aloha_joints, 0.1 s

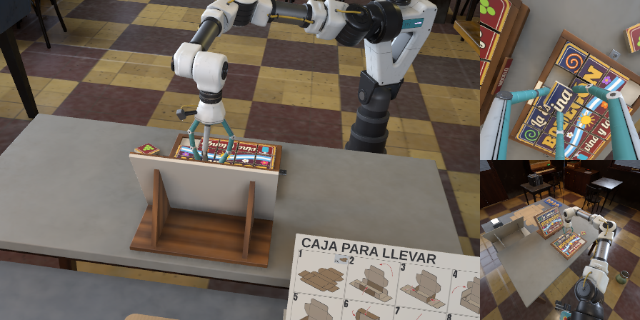R joints 59 110 -71 69 -73 80 -8, 263 -778 51, -1 1 -100, -85 53 1, 56, tips 0 -31 198, 32 18 199, -31 18 199. Torso joints 284. Base. Camera 1506 -1296 936, -75 37 -54, 41 91 6
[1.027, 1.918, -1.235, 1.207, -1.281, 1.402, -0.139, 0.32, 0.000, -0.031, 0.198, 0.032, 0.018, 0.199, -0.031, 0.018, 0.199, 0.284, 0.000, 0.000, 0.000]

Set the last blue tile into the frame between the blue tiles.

[1.015, 1.867, -1.236, 1.086, -1.280, 1.396, -0.224, 0.23, 0.000, -0.023, 0.197, 0.012, 0.010, 0.195, -0.010, 0.011, 0.195, 0.284, 0.000, 0.000, 0.000]
